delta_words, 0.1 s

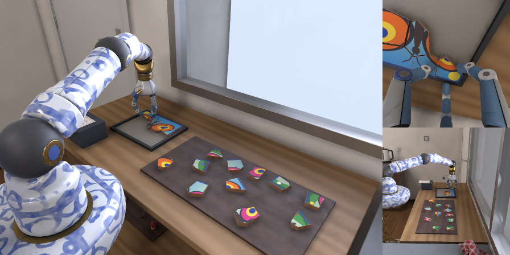R -191 542 1059, 0 100 1, -63 -1 78, 49, tips 0 -33 147, 28 16 147, -28 16 147. Base. Camera 576, -1 51 86, 100 2 0

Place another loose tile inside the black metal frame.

R up 12 near 2 cw 1 open 2t500499500i500500500m499501500
